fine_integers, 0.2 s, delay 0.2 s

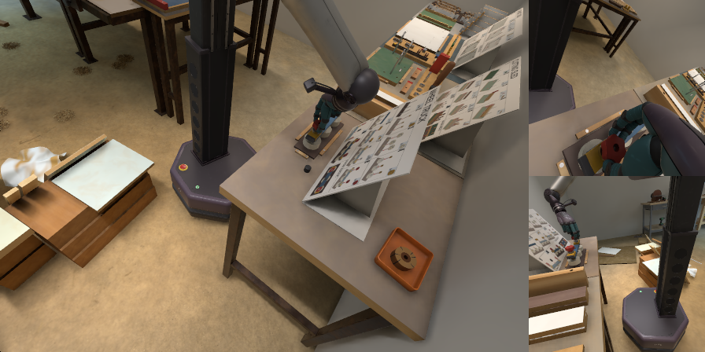R 476 33 923, 0 -1 -100, -72 69 -1, 31, tips 14 23 124, 24 68 125, 6 69 125, -10 43 56, -22 42 51. Base. Camera 794 -542 1412, -40 48 -78, 61 77 17
47556,3312,92334,-12364,28868,-126,3105,1446,2287,12400,2435,6846,12533,576,6938,12507,-1008,4326,5569,-2210,4230,5086,0,0,0

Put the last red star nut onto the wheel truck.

47467,3209,92372,4478,31103,-65,1651,1814,4587,11734,2245,5800,12227,615,5942,12190,-1020,4350,5557,-2173,4231,5077,-9,5,2
